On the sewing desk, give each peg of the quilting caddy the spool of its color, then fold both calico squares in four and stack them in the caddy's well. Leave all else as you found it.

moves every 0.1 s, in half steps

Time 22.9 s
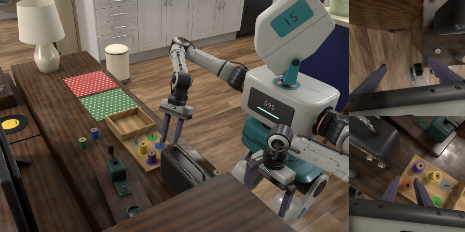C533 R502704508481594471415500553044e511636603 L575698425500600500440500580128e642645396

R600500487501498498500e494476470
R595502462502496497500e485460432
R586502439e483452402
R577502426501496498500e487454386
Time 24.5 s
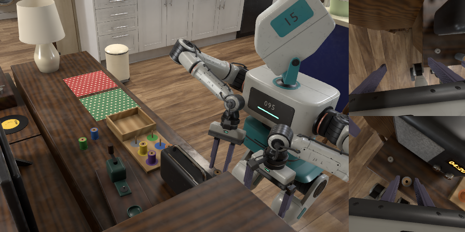C533 R546711477483594470413500549044e511620551 L575698425500600500440500580128e642645396

R497540501
R499544502
R500538500
R501530498
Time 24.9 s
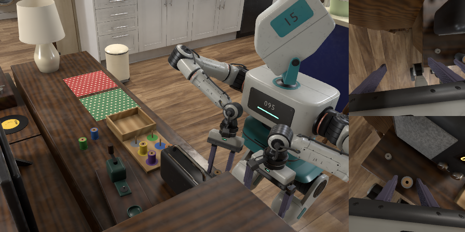C533 R546719477483594470413500549057e510625547 L575698425500600500440500580128e642645396

R500516500
hold
R500500500
hold
R500500500500500500470
hold
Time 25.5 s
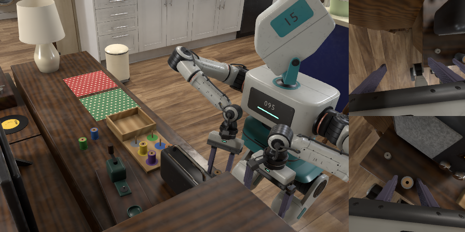C533 R546721478483594470413500549057e509626546 L575698425500600500440500580128e642645396

hold
hold
hold
hold
R500496500
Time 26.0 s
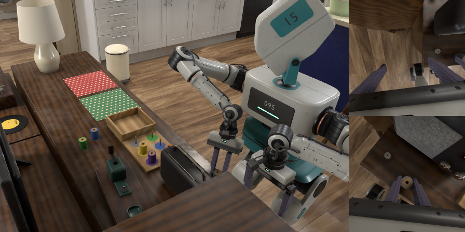C533 R546721478483594470413500549033e509626546 L575698425500600500440500580128e642645396

R500474500
R500446500e509466523
R496418502500504500500e514454533 L500500500
R489404505500508500500e513456542
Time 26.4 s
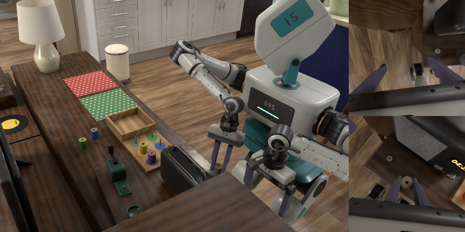C533 R546710478483594470413500550033e511620551 L575698425500600500440500580128e642645396

R460426524500512500500e500476565
R428460544500516500500e486500587
R410486556500516500500e480518599
R404496559502514501500e484528597
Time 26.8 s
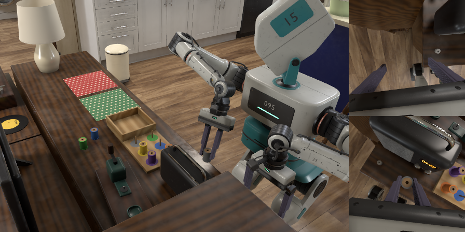C533 R533699486480594472419501559033e509619569 L575698425500600500440500580128e642645396

R404500559502514501500e489532593
R404500559502516501500e495534588
R404500559502516501500e501534582
R404500559502514501500e506536578
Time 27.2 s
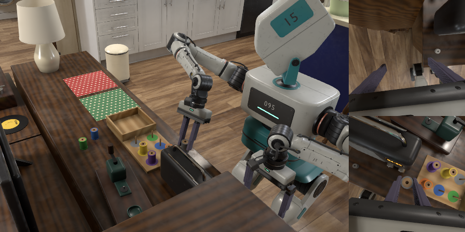C533 R512699499478594474426501567033e508627589 L575698425500600500440500580128e642645396

R406500560501514503500e510534571
R404500559501514503500e511532563
R405500557502514501500e511532555
R407502558500516500500e512530544
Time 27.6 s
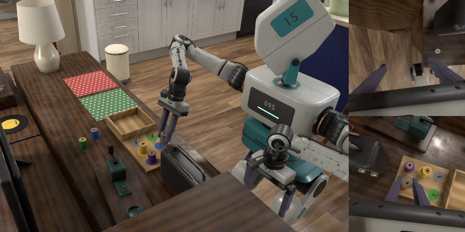C533 R491699512475594477433501574033e511634603 L575698425500600500440500580128e642645396

R406500560501516503500e512528537
R407500558501514503500e512520529
R415510552500512500500
R425516544500512500500
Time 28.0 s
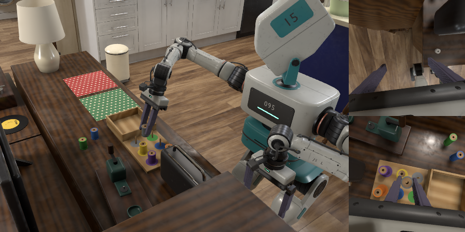C533 R471700525473594479441501581033e513640610 L575698425500600500440500580128e642646396

R444524535502510501500
R460524524501508503500
R480514513
hold
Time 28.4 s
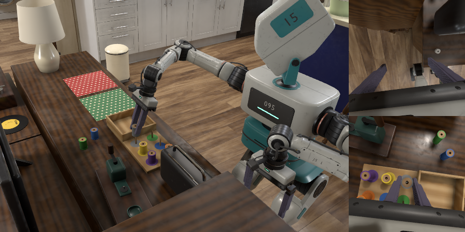C533 R462704530471594481446500584033e513642611 L575698425500600500440500580128e642645396

R500500500
hold
R500502500
R501508498
R499516497
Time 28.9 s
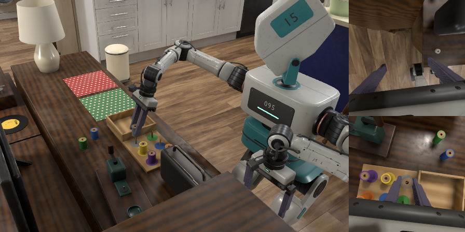C533 R462705530471594481446500584033e513643611 L575698425500600500440500580128e642645396

R498520499
R500522500
R502530501
R500536500
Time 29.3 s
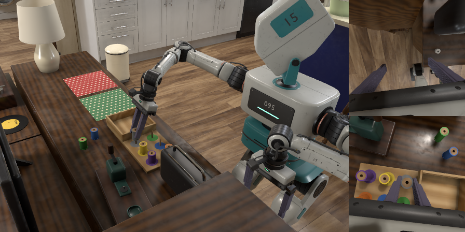C533 R462710530471594481446500584033e513644611 L575698425500600500440500580128e642645396

R500536500
R500532500
R500518500e499494497
Re499494497
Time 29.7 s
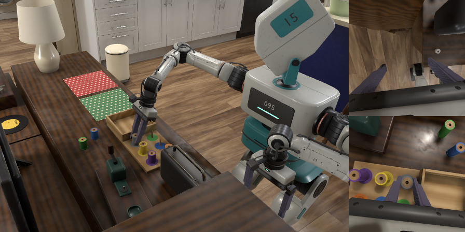C533 R462717530471594481446500584033e513645611 L575698425500600500440500580128e642645396

hold
hold
R500500500500500500511
hold
hold
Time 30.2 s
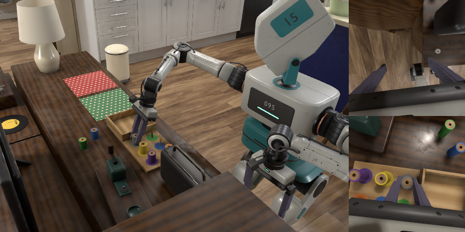C533 R462717530471594481446500584033e513645611 L575698425500600500440500580128e642645396

hold
R500496500
R500478500
R497456501500502500500
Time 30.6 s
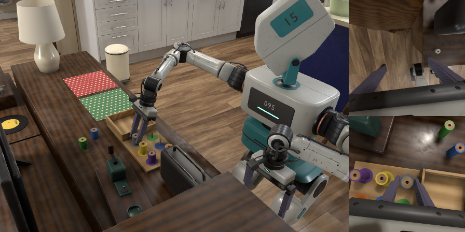C533 R462715530471594481446500584044e513644611 L575698425500600500440500580128e642645396

R481442507498508503500
R459442511497514505500
R432464520498516506500
R413486524497516508500
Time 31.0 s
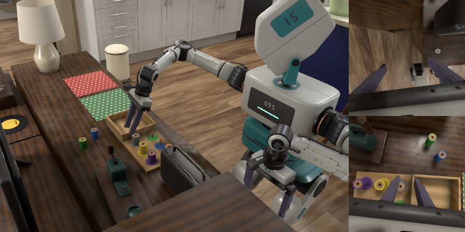C533 R454704533467593482453500588044e513642610 L575698425500600500440500580128e642645396

R405498528496516509500e490492482
R404500530496518509500
R402498529496518509500
R402502529499518509500
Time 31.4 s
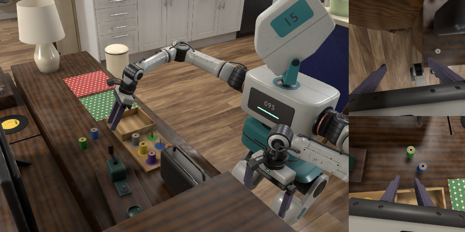C533 R433703539459590485465500594044e510641605 L575698425500600500440500580128e642645396

R410510527498516511500
R422516523496516509500
R440522518497514508500
R457522510498510506500
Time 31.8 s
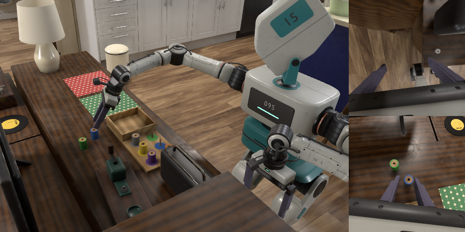C533 R416706544453587488476500597044e507643599 L575698425500600500440500580128e642645396

R477514506
hold
hold
hold
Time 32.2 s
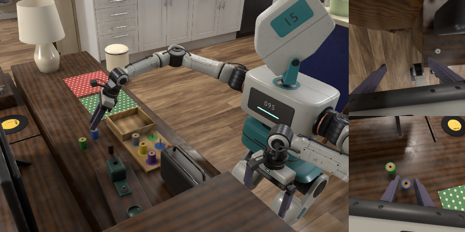C533 R413708545451587489478500598044e506644597 L575698425500600500440500580128e642645396

R500516500500500500512
R500530500e499500497
R500540500e499502497
R501540498e497512498
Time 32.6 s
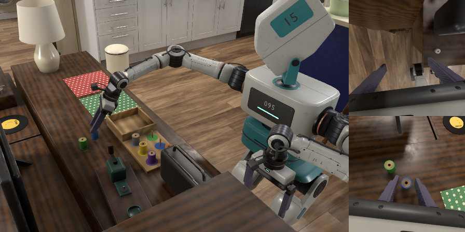C533 R413713545451587489478500598049e506644597 L575698425500600500440500580128e642645396

R502540501
R500532500
R500516500
R500504500
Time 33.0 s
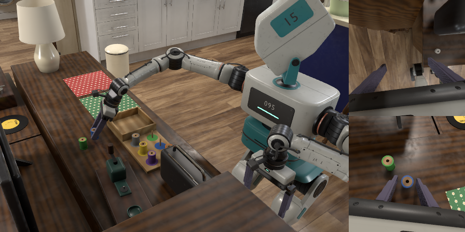C533 R413720545451587489478500598056e505647596 L575698425500600500440500580128e642645396

hold
hold
R500500500500500500471
hold
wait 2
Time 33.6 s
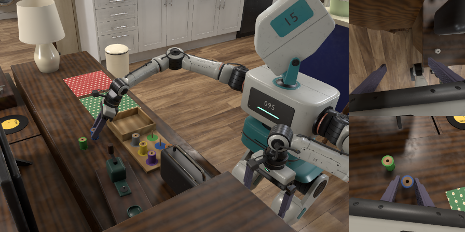C533 R413720545451587489478500598034e505647597 L575698425500600500440500580128e642645396

hold
hold
R500488500
R500464500
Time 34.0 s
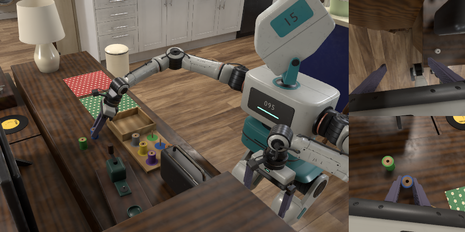C533 R413718545451587489478500598032e505647597 L575698425500600500440500580128e642645396

R500436500
R500414500500498500500
R518414495500496500500e511468512
R552434486500494500500
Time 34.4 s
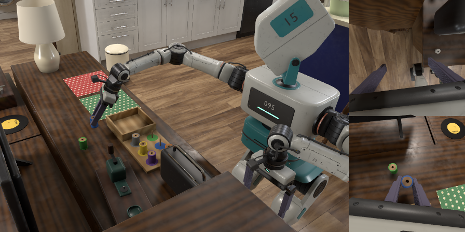C533 R414703544451587488476501597032e507642599 L575698425500600500440500580128e642645396

R580462481502492501500
R594486478501492498500
R599498477499494497500
R602502476499494497500
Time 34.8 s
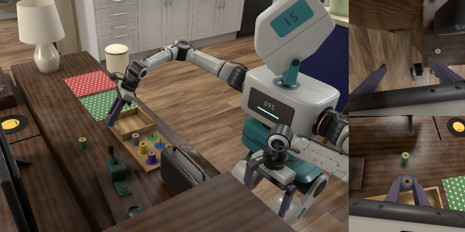C533 R436698539452586485471500596032e512642609 L575698425500600500440500580128e642645396

R605502475501492498500
R603502474500492500500e517506525
R603502474500492500500
R605504475499492497500
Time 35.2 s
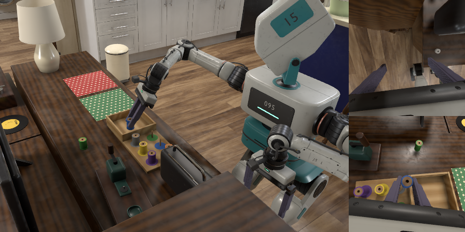C533 R459698534452586483465499594032e516644616 L575698425500600500440500580128e642645396

R602504476499494497500
R602504476499494497500
R596508477501492498500
R583518480501494498500
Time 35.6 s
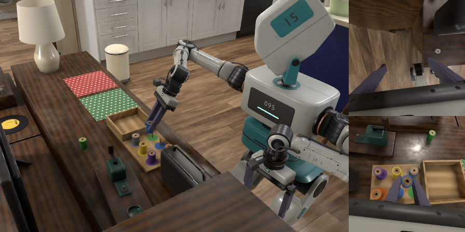C533 R477698530453586481462499592032e517644617 L575698425500600500440500580128e642645396

R566526484499494497500e497492493
R549528487
R532520492
R514512497501498498500
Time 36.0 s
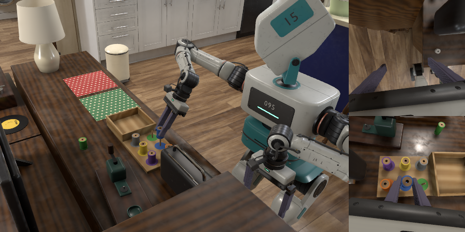C533 R489704527454586479459500591032e516643616 L575698425500600500440500580128e642645396

hold
hold
hold
R497508501
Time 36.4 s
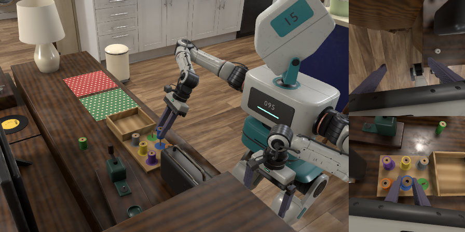C533 R489704527455587479458500591032e516643616 L575698425500600500440500580128e642645396

R497516501
R499520502
R502524501
R501530498
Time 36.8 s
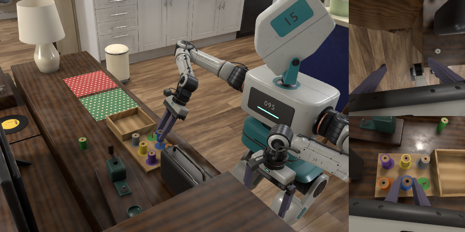C533 R489709527455587479459500591032e516645616 L575698425500600500440500580128e642645396

R500536500
R500536500
R500530500
R500516500e498510499
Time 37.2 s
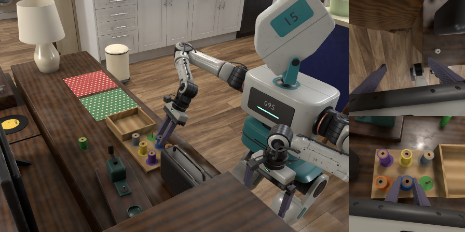C533 R488716527455587480458500591032e515647615 L575698425500600500440500580128e642645396

R500506500e500508500
Re501504503
R500500500
hold
R500500500500500500512
